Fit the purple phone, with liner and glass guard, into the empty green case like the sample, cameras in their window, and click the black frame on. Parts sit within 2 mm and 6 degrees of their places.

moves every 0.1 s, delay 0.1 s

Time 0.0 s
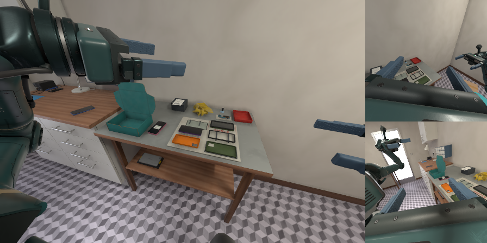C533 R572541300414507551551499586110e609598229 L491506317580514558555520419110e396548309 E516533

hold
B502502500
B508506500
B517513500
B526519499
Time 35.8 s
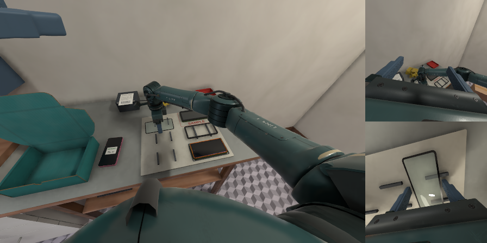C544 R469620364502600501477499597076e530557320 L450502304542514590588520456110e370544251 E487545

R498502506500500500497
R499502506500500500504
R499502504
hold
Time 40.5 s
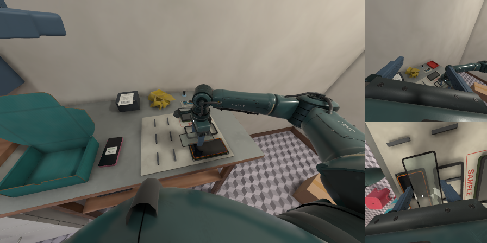C544 R518610335501600501478499597071e589555316 L450502304542514590588520456110e370544251 E487545

R528511483
R516510490
R508508495
R503505498
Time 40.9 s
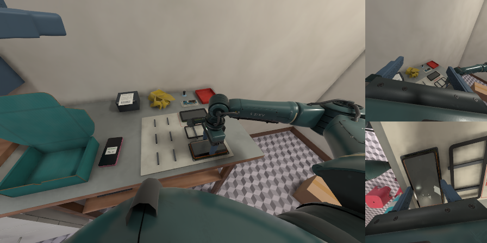C544 R529615329501600500478500597071e601555309 L450502304542514590588520456110e370544251 E487545

R501503500
hold
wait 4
R500501501
R500503502501500501500
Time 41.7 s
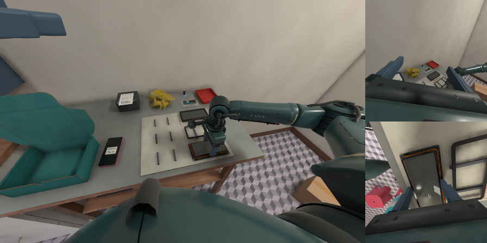C544 R529616329501600500478500597071e601556308 L450502304542514590588520456110e370544251 E487545

R500504502
R500503501
R500502500
hold
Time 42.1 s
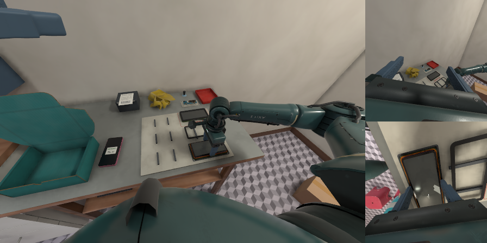C544 R529617329500600501478499597071e601556308 L450502304542514590588520456110e370544251 E487545

R500501500500500500510
hold
hold
hold
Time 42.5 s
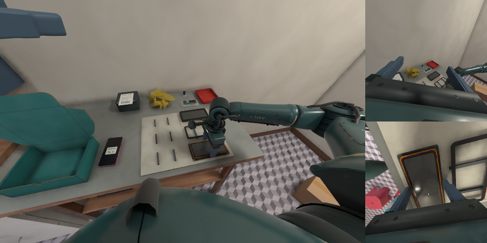C544 R529618329500600501478499597081e601556308 L450502304542514590588520456110e370544251 E487545

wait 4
R497493503499500504515
R493487507498500509500
R490484515495500518500
R489485523493500527500
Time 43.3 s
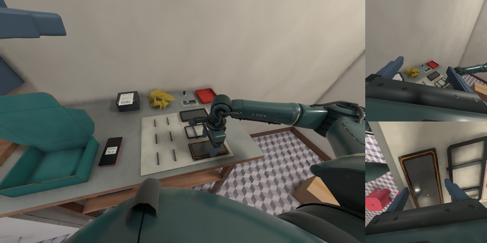C544 R528615331494600499478499597095e603555307 L450502304542514590588520456110e370544251 E487545

R490488530493501531500
R493492532493501532500
R494496533493500532500
R495499532494500531500
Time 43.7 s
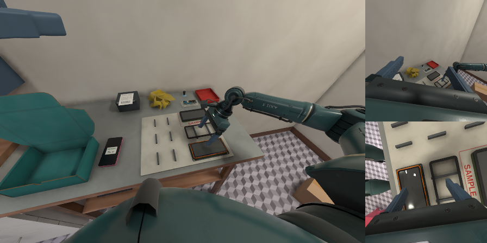C544 R524610340459591490478501598096e608557301 L450502304542514590588520456110e370544251 E487545

R496503526495500525500
R497506520496500519500
R497507512498500511500
R498507506
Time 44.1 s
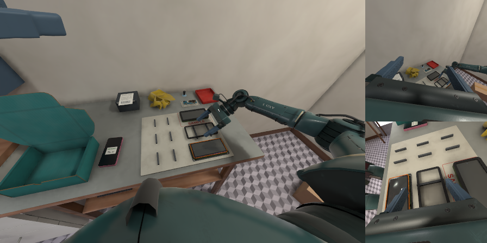C544 R522611353425564482477501597096e605564301 L450502304542514590588520456110e370544251 E487545

R499504502
R500503500
hold
hold
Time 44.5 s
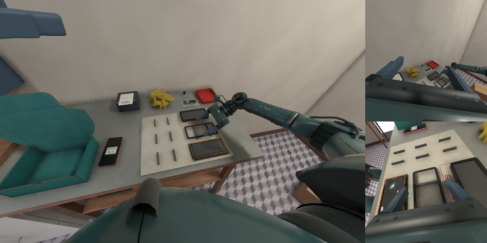C544 R521613354423561481477501597096e604566302 L450502304542514590588520456110e370544251 E487545

hold
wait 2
R500503500
R500506499
R500508499
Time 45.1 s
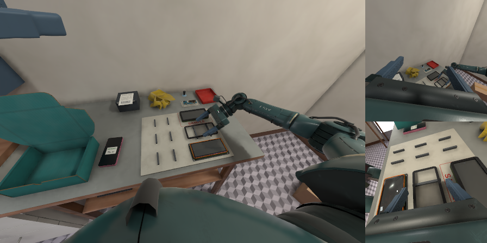C544 R521614354423561481477501597096e604567302 L450502304542514590588520456110e370544251 E487545

R500507500
R500505500
R500502500501500500500
hold
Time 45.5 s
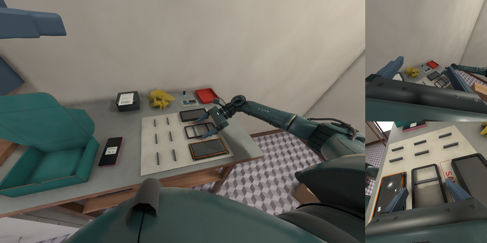C544 R521617354423561481477501597096e603568301 L450502304542514590588520456110e370544251 E487545

hold
hold
R500500500500500500497
hold
R500500500500500500497
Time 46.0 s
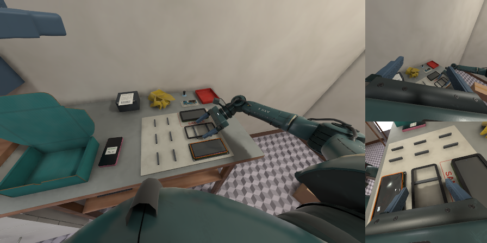C544 R521617354423561482477500597093e603568301 L450502304542514590588520456110e370544251 E487545

hold
R500500500500500500497
hold
R500500500500500500497
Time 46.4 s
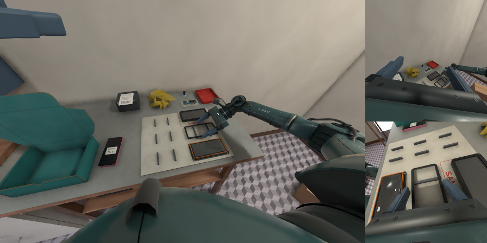C544 R521617354423561482477500597087e603568301 L450502304542514590588520456110e370544251 E487545

hold
R500500500500500500497
hold
R500500500500500500497
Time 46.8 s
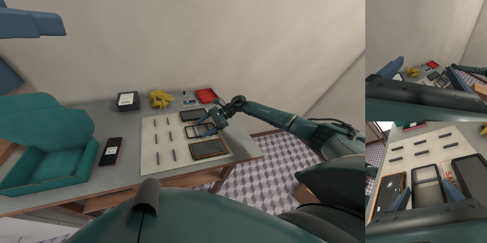C544 R521617354423561482477500597082e603568301 L450502304542514590588520456110e370544251 E487545

hold
hold
R500498500
R500495500
R500491500
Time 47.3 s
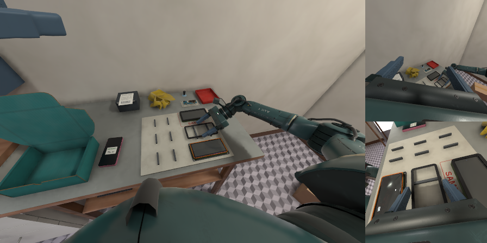C544 R521616354423561482477500597081e603568301 L450502304542514590588520456110e370544251 E487545

R500492500
R500494500
R500497500
hold
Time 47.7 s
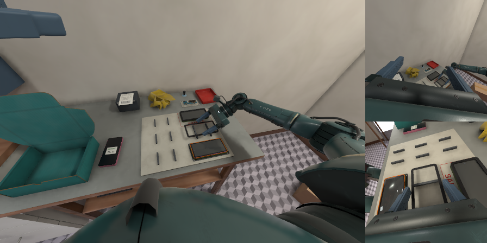C544 R521613354423561482477500597081e604566301 L450502304542514590588520456110e370544251 E487545

hold
R501497493
R503494485
R506495474
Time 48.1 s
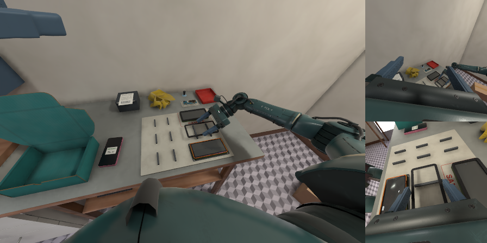C544 R522612352423561482477500597081e605566301 L450502304542514590588520456110e370544250 E487545

R508497465
R509501460
R509503461499500501500
R507505468
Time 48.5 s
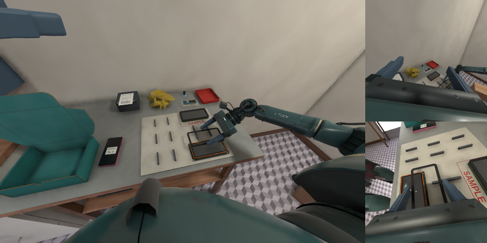C544 R525612340423562482477500597081e614562292 L450502304542514590588520456110e370544251 E487545

R505506476
R503506486
R502505493
R501503498
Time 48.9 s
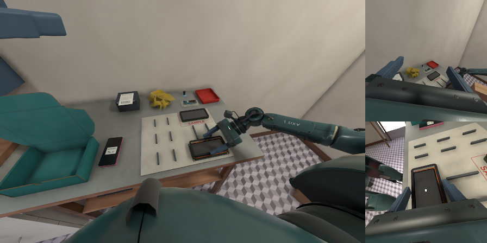C544 R527614328422561482477500597081e619559286 L450502304542514590588520456110e370544251 E487545

R500502499
hold
hold
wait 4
R500502500
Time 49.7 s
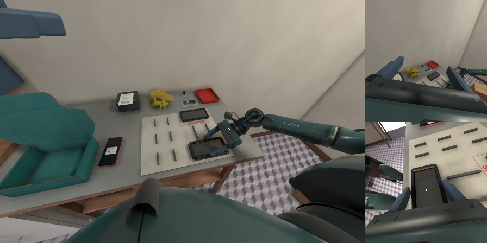C544 R527615328423561482477500597081e619559285 L450502304542514590588520456110e370544251 E487545

R500503500
R500504500
R500503500501500499500
hold
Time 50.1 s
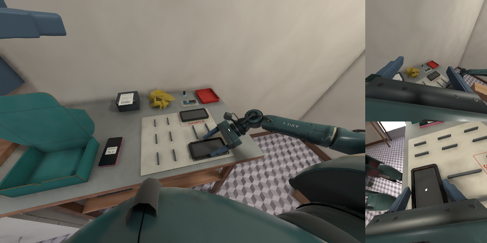C544 R527616328423561482477500597081e619560285 L450502304542514590588520456110e370544251 E487545

R500500500500500500511
hold
hold
hold
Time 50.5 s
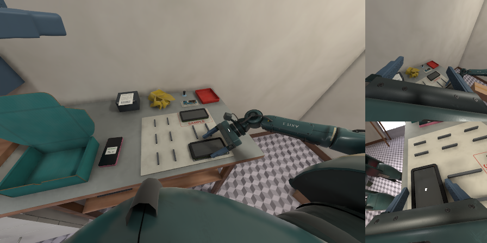C544 R527616328423561482477500597092e619560285 L450502304542514590588520456110e370544251 E487545

R500499500
R500497500
R500496500
R500497500
R500498500
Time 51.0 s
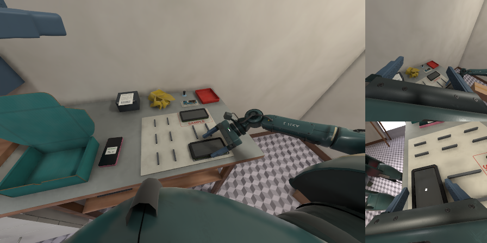C544 R527615328423561482477500597092e619560285 L450502304542514590588520456110e370544251 E487545

hold
hold
R501500500500500500497
hold
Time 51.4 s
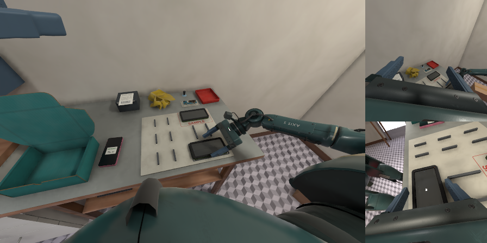C544 R527615328423561482477500597092e619559285 L450502304542514590588520456110e370544251 E487545

R500500500500500500497
hold
R500500500500500500497
hold
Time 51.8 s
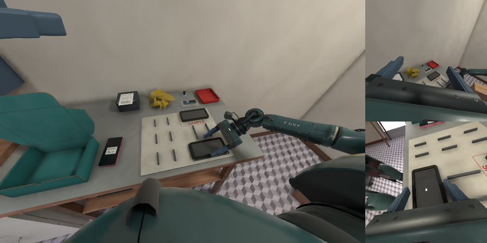C544 R527615328423561482477500597086e620559285 L450502304542514590588520456110e370544251 E487545

R500500500500500500497
hold
R500500500500500500497
hold
